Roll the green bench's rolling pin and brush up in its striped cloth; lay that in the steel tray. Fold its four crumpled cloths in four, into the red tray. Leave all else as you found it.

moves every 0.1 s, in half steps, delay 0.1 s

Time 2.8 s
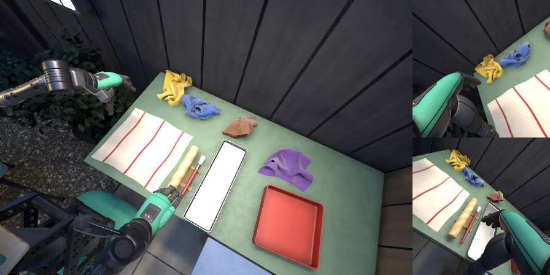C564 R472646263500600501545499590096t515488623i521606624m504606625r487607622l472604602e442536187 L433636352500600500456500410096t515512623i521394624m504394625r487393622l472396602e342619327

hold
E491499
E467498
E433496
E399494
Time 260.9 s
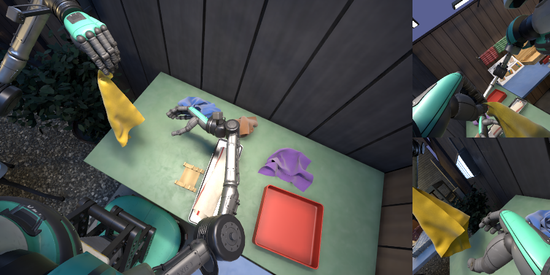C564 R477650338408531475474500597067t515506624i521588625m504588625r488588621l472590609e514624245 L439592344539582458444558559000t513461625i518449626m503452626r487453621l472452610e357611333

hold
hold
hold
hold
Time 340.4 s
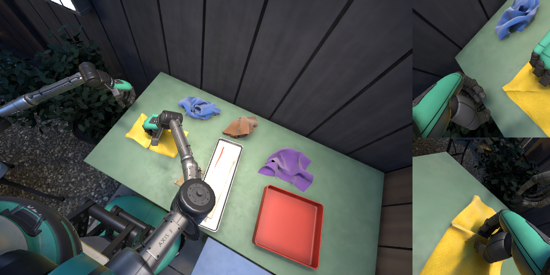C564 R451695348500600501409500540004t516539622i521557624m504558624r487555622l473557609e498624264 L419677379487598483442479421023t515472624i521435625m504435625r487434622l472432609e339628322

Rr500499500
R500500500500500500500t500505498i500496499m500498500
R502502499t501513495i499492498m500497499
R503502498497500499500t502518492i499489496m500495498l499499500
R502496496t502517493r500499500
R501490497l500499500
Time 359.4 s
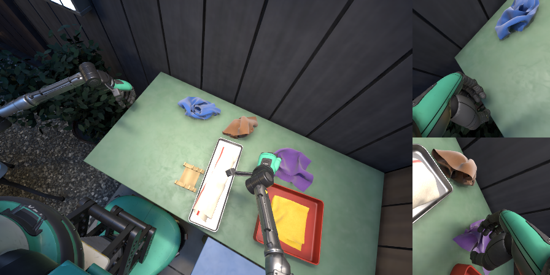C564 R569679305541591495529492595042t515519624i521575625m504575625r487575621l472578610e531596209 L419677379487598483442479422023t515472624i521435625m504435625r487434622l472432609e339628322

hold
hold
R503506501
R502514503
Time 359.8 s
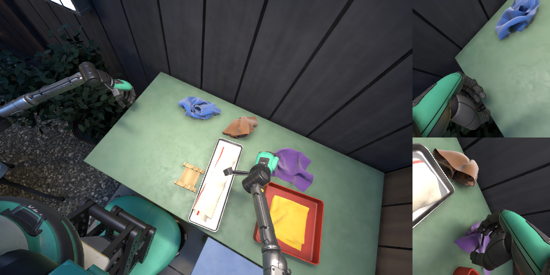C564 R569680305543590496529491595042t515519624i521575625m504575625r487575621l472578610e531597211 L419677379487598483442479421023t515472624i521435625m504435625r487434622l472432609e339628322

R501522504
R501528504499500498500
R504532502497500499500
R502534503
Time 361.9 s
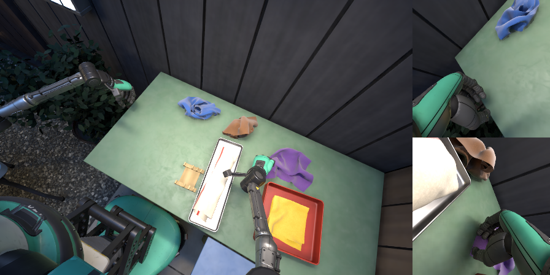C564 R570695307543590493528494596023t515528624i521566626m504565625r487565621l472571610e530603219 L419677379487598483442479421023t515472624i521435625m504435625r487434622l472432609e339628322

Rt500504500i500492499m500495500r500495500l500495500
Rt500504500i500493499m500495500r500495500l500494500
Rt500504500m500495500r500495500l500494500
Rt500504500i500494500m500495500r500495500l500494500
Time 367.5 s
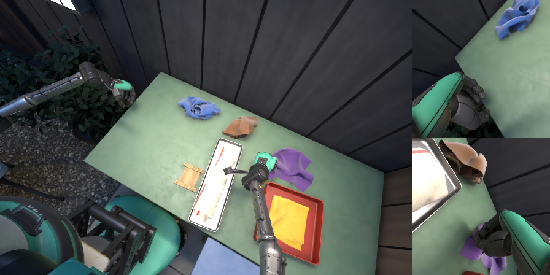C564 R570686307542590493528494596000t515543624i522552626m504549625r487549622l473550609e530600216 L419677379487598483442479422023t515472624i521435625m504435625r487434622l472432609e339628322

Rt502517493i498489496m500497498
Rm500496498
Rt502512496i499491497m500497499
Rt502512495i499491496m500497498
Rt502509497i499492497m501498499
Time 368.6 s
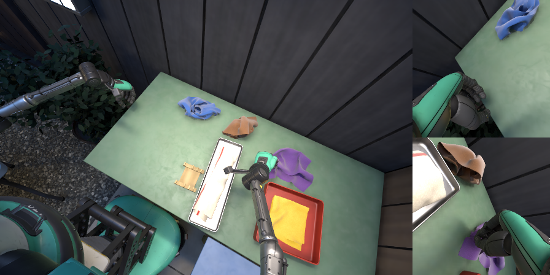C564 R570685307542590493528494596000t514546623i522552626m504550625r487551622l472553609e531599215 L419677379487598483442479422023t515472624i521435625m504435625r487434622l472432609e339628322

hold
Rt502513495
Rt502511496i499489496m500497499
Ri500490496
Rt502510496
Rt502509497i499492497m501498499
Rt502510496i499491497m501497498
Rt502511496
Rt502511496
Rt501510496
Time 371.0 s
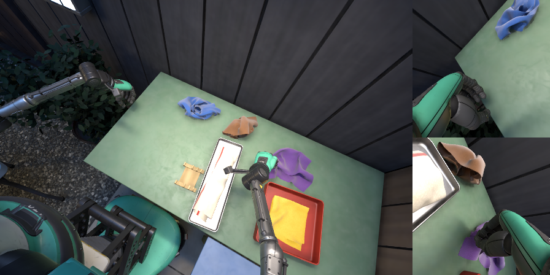C564 R570685307542590493528494596000t514546623i521552626m504550625r487551622l472553609e531599215 L419677379487598483442479422023t515472624i521435625m504435625r487434622l472432609e339628322

Rt503516494i499488496m501496498
hold
Rt502509496i499491496m500497498
Rt501505498i499494497m500498499
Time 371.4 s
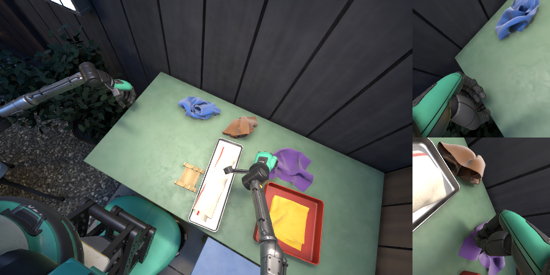C564 R570685307542590493528494596000t514546624i522552626m504550625r487551622l472553609e531599215 L419677379487598483442479422023t515472624i521435625m504435625r487434622l472432609e339628322

Rt501504498i499495498m500499499
Rt502506498
Rt502507498
Rt502509497i499495498m500498499
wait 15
R503496501499504503500t502505498i499499499m500501500r500503500l499503500
R504494499500508507500t501491501i500510501m500507501r500508500l498510501
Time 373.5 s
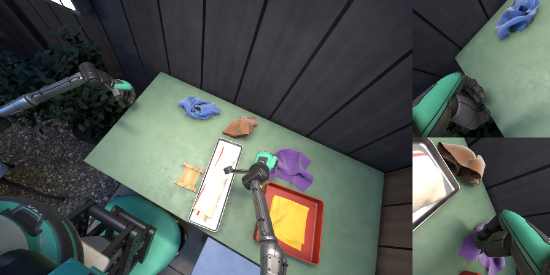C564 R570685307542590493529495596000t514544624i521550625m504549625r487551622l472553609e531599215 L419677379487598483442479422023t515472624i521435625m504435625r487434622l472432609e339628322

R507492500502514511500t502481501i500523501m499525501r500524501l499520501
R510492500503518515500t502476501i501526499m499527501r500521500l501524500
R513492501505522518500t500478500i500519499m501519500r500519499
R514492500505524521500i500509499m501509499l501510499
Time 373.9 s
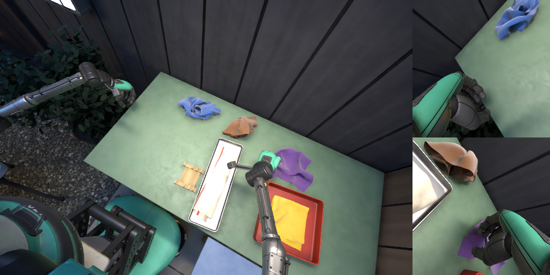C564 R571684307533594490539496592035t516524625i522574626m503574626r487573622l472576610e531599216 L419677379487598483442479421023t515472624i521435625m504435625r487434622l472432609e339628322

R515494497505524521500
R514496495505524521500
R514504495508526519500
R511514495510528518500
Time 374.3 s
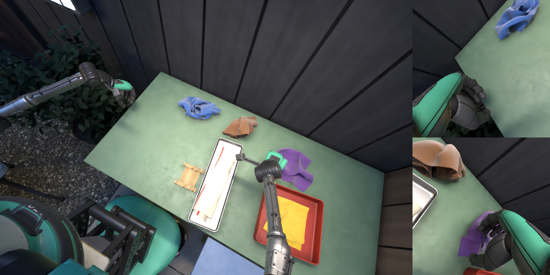C564 R574683307516598489555500584050t515515625i521579625m504579625r487580621l472582610e531598218 L419677379487598483442479422023t515472624i521435625m504435625r487434622l472432609e339628322

R510526493510526515500
R508536494509522513500e497510514
R506536498506514505500
R502530499
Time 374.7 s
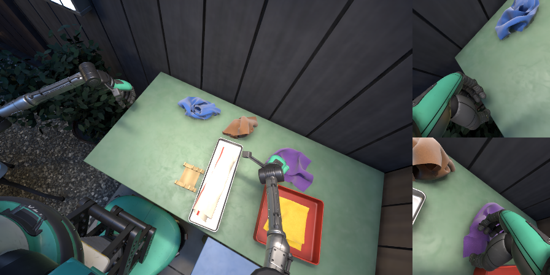C564 R575689306504600494569501573050t515514625i521579625m504579625r487580621l472582610e530600220 L419677379487598483442479422023t515472624i521435625m504435625r487434622l472432609e339628322

R499522498
R501516497500500500500
R500508500
hold
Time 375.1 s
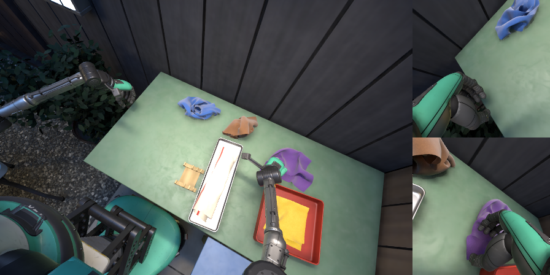C564 R575694306505600495569500572050t515514625i521579625m504579625r487580621l472582610e530602222 L419677379487598483442479421023t515472624i521435625m504435625r487434622l472432609e339628322

hold
R500500500i499501500
hold
R500504500
R500506500i500501500
R500508500
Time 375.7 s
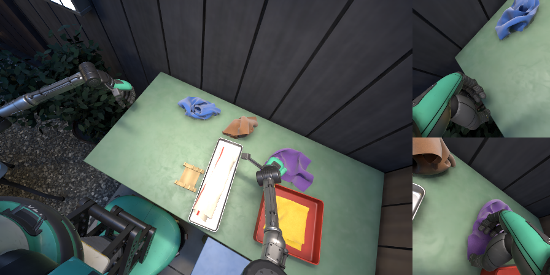C564 R575694306505600495569500572050t515514625i520579625m504579625r487580621l472582610e530603222 L419677379487598483442479421023t515472624i521435625m504435625r487434622l472432609e339628322

R501508497
hold
R501508497m500500501
hold
Ri501502501
hold
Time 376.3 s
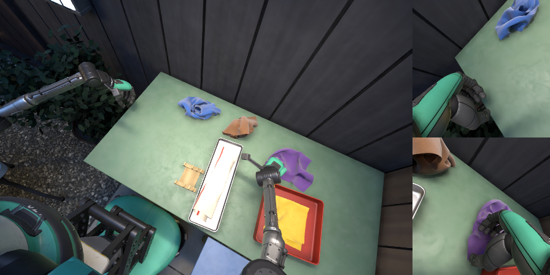C564 R575694306505600496569499572049t515514625i521578625m504579626r487580621l472582610e529603222 L419677379487598483442479421023t515472624i521435625m504435625r487434622l472432609e339628322

hold
R499510498i501503500m500501500
Rt500506500i500494500m500494500r500495500l500496500
R499508498t500511500i500489500m500488500r500489500l500491500
Rt500512500i500488500m500488500r500488500l500490500
Rt500504499i500497499m500499499r500493500l500493500
Rt501508498i500495499m500498499r500494500l500492500
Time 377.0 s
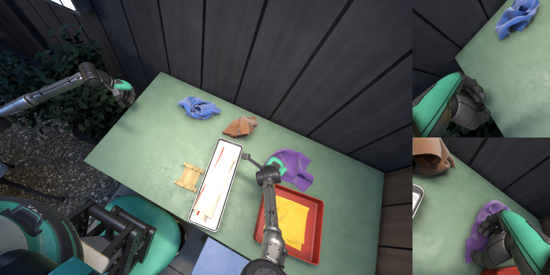C564 R576694306505600496569499572031t515523625i521570626m504569626r487570621l472574610e529603222 L419677379487598483442479421023t515472624i521435625m504435625r487434622l472432609e339628322

Rt500503500i500497500m500498500r500498500l500497500
Rt500501500i500498500m500498500r500497500l500496499
Rt500504499i500497499m500498499r500497500l500497499
Rt500499500i500501500m501500500r501500500l500500499
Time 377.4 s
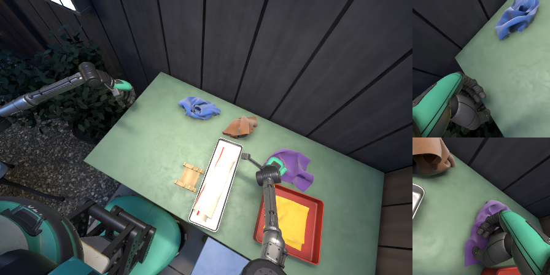C564 R575694306505600496569499572024t515528624i521568625m504567625r487565621l472567609e529603222 L419677379487598483442479421023t515472624i521435625m504435625r487434622l472432609e339628322

Rt500503500i500498500m500499500r500498500l500499500
Rt500506499i500497500m500498500
Rt501508499i500496500r500498500
Rt501506499i500496500m500498500l500498500
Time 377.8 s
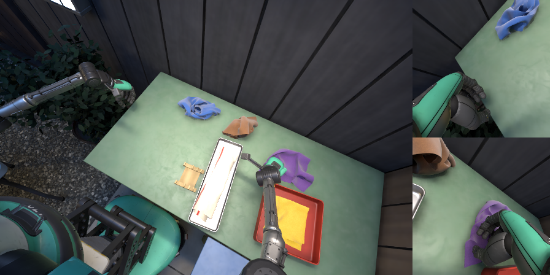C564 R575694306505600496569500572021t515530624i521567625m504566625r487564621l472566609e529603222 L419677379487598483442479421023t515472624i521435625m504435625r487434622l472432609e339628322

Rr500498500l500498500
Rt500499500m500499500r500498500l500497500
Rm500499500r500497500
R498508497t500502500i500497500m500498500
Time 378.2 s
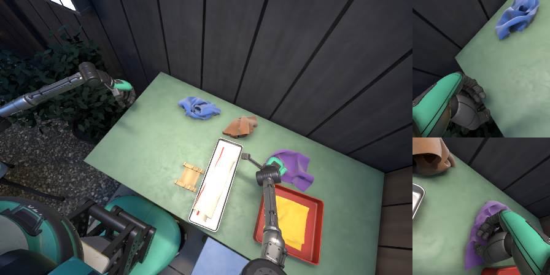C564 R575694306505600496569500572012t516536623i521563625m504563624r487561621l472562609e529603222 L419677379487598483442479421023t515472624i521435625m504435625r487434622l472432609e339628322

Rt500504499
Ri500497499l500499500
Rt500503499i500497499m500498500r500499500l500498500
hold
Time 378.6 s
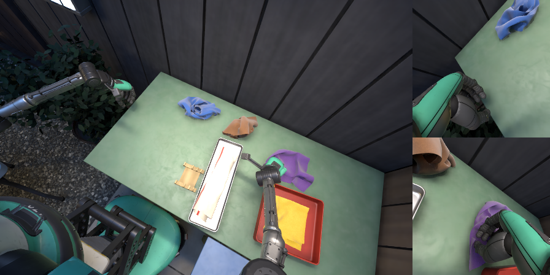C564 R575695306505600495569500572007t516539622i521560624m504561624r488559621l472561609e529603222 L419677379487598483442479421023t515472624i521435625m504435625r487434622l472432609e339628322

R499508496
Rr500499500
Rt500501500
hold
Rt500501500i500499500l500499500
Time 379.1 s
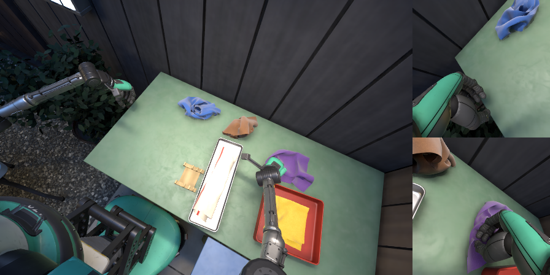C564 R575695306505600496569500572003t516541622i520559624m504560624r488557621l472560609e529603222 L419677379487598483442479421023t515472624i521435625m504435625r487434622l472432609e339628322

Rt500501500m500499500
Ri500498500r500499500
Rt500501500
Rl500499500
R500500500500500500500t500503499i500498500m500499500
R499502498t501510496i500494498m500497499
R498504497498500501500t501513495i500493498m500496499r500499500
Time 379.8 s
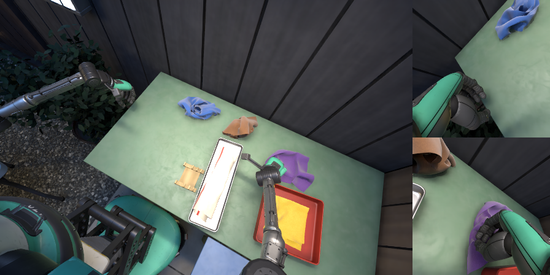C564 R575694306505600496569500572000t516543621i520557624m504558624r488556621l473558609e529603222 L419677379487598483442479422023t515472624i521435625m504435625r487434622l472432609e339628322

R498500497i500493498l500499500
R498494497m500498499r500499500
R500500500t499490504i500504501m500502502
Rt499493504i500499501m500499502r500496500l500496500
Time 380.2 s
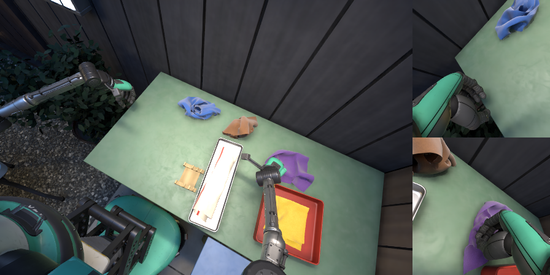C564 R575694306505600495569500572000t516547620i521556624m504555623r488555621l473557609e529603222 L419677379487598483442479422023t515472624i521435625m504435625r487434622l472432609e339628322

Rt500495504
Rt500501502m500496501r500496500l500496500
Rt500504501i500498501m500496500r500495500l500496500
Rt500505500i500497501m500495500l500496500
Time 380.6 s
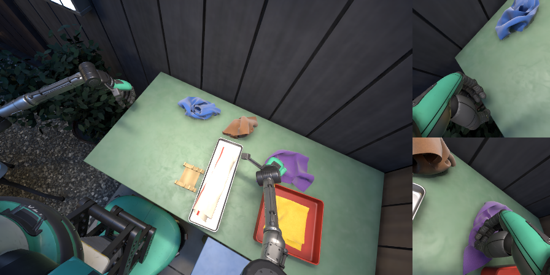C564 R575694306505600495569500572000t515541625i521555625m504553626r488551621l472553609e529603222 L419677379487598483442479421023t515472624i521435625m504435625r487434622l472432609e339628322

R499498498502500499500t500505499i500496500m500495499r500497500
R499492498502498499500i500494499m500495500l500498500
R499480498504496499500i500493499
R500468500506496498500t501505498i500496499m500498499
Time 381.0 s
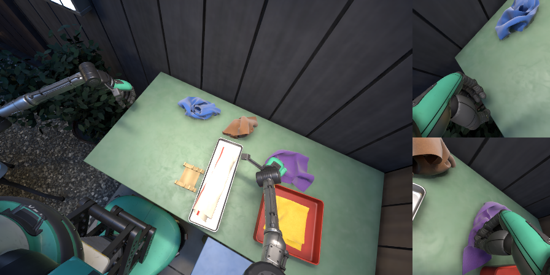C564 R575693306505600496569499573000t515542625i521552626m504549626r487547621l472549609e530603221 L419677379487598483442479422023t515472624i521435625m504435625r487434622l472432609e339628322

R501460497508496497500t502515495i499493497m500496497
R500456500509494496500t503524491i499490495m501494496
R503454501512492497500t503528489i499488495m501493497
R507452503514490495500m501493497
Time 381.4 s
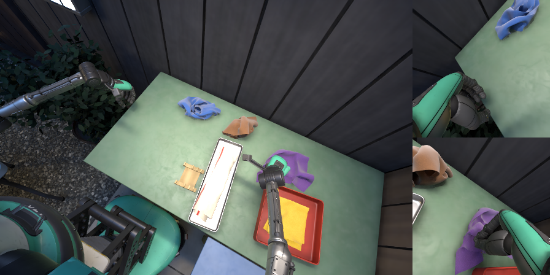C564 R575685306508600502566493575000t514543625i522549625m504548625r487547621l472549609e530600216 L419677379487598483442479422023t515472624i521435625m504435625r487434622l472432609e339628322

R512456504512490497500t501500499i499502500m500502499r500504500l500504500
R515462504511492498500m500502499
R513470505509494499500r500503500
R511478505507494500500t502517493i498490496m500496498
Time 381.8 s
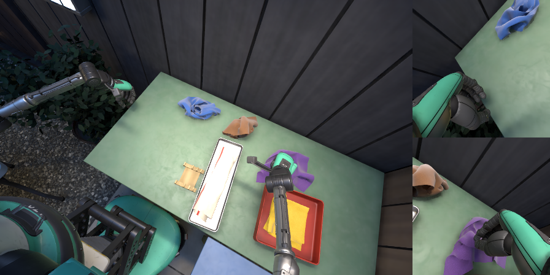C564 R578676307510599511561485578000t514542625i522552626m504550625r487551621l473552609e531597211 L419677379487598483442479422023t515472624i521435625m504435625r487434622l472432609e339628322

R507486503504496499500t503524490i498486495m500494497
hold
Rt503515494i499490496m501496498
Rt502507497i500493497m501498499
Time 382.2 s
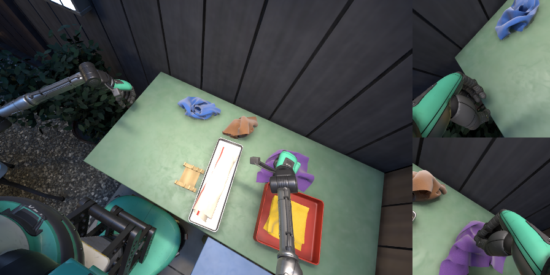C564 R579674308510598514559483579000t513546623i521552626m503550625r487551621l472553609e531597210 L419677379487598483442479422023t515472624i521435625m504435625r487434622l472432609e339628322

hold
R500500500t503513495i499491496m500496498
Rt503518493i498489496m500495498
Rt503518492i498489495
Rt503514494i498490496m501496498
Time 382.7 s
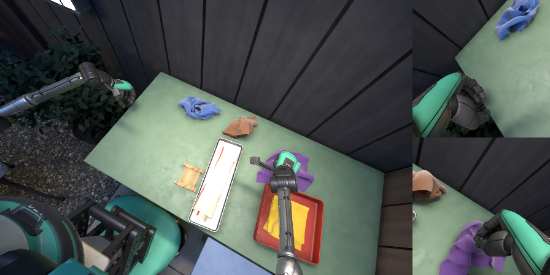C564 R579674308510599514559483579000t514546623i522552626m504550625r487551621l472553609e531597210 L419677379487598483442479422023t515472624i521435625m504435625r487434622l472432609e339628322

Rt502509496i499492497m501497498
Rt503512495i499490496m501496498
Rt503515494i499489496
Rt503516493i498489495
Rt503515494i498489496
Rt503514495i498490496
Rt503514495i499489496
Rt502510496i499491497m500496498
Rt502508497i499493497m500497498
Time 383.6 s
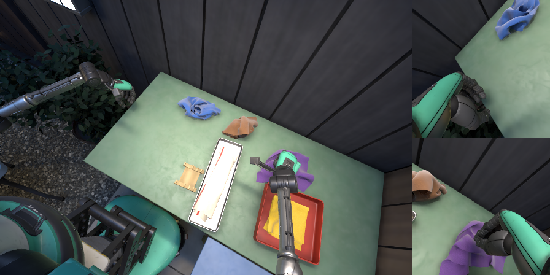C564 R579674308510599514559483579000t514547624i522552626m504551625r487551621l472553609e531597210 L419677379487598483442479422023t515472624i521435625m504435625r487434622l472432609e339628322

Rt502505498i498494498m500498499
Rt502507498i498494498m500498499
Rt502510496i499491497m500497499
Rt502507498i499493498m500498499
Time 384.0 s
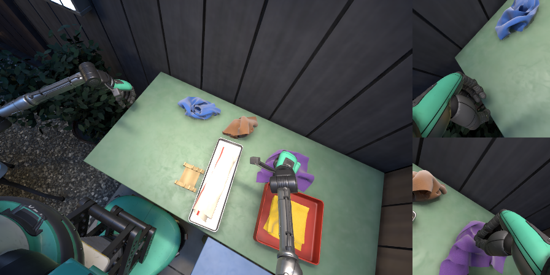C564 R579674308510599514559483579000t514545624i521553626m504551625r487551621l472553609e531597210 L419677379487598483442479422023t515472624i521435625m504435625r487434622l472432609e339628322

Rt502505498i499495498
Rt502504498
Rt502505498
Rt503509497i500495498m501498499
Rt503512496i500494498m501497499
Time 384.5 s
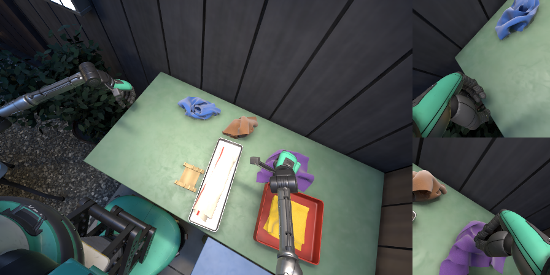C564 R579674308510599514559483579000t513544624i521550625m504550625r487551621l472553609e531597210 L419677379487598483442479422023t515472624i521435625m504435625r487434622l472432609e339628322

hold
Rt502507498i499497499m500499499
Rt502505499i499497499m500499499
Rt502507498i499496498m500498499
Rt503510497i499494498
Rt502508497i499495498
Rt502507498m500498499
Rt502506498i500496498
hold
Rt503506498i500498499m500499499
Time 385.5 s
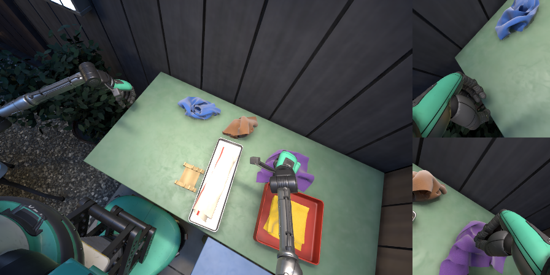C564 R579674308510599514559483579000t513543625i521550626m504550625r487551621l472553609e531597210 L419677379487598483442479422023t515472624i521435625m504435625r487434622l472432609e339628322

Rt502502500i499500500
hold
Rt502507498i499497499
Rt502506498i500497499
hold
Rt503507497i500496498m501498499
hold
Rt503509497i499495498
Rm500497499
Rt503510497
hold
Rt503508498i500497499m500498499
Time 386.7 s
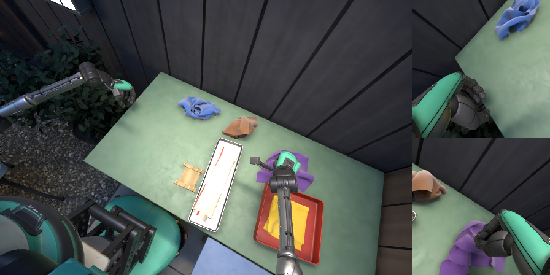C564 R579674308510599514559483579000t513543624i521549625m504550625r487551621l472553609e531597210 L419677379487598483442479422023t515472624i521435625m504435625r487434622l472432609e339628322

Rt503507498i500499500m500499499
R503502505t502497500i500507502m500508501r499509502l498508502
R507504510498500501500t502478502i501524503m499523502r499522502l498521503
R511510517497500502500t501466501i501532501m499533502r500532500l499528501
R513512520495500503500t501472500i500527498m501522499
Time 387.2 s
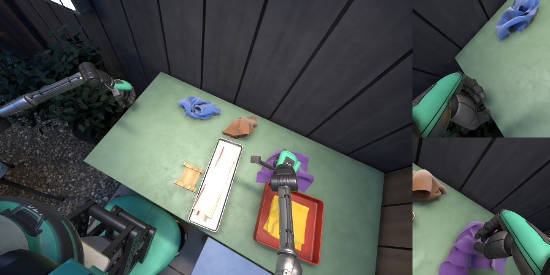C564 R580675309510599513559484579017t515532626i522563629m503565627r486566623l470568612e531597211 L419677379487598483442479421023t515472624i521435625m504435625r487434622l472432609e339628322

R516518523493500504500t500483498i499515497m501512498l501512498
R515520522492500506500i499507497m501505498r501505499l502508498
R511524517493500504500e495504547
R508526512495500503500m500502500e494508538
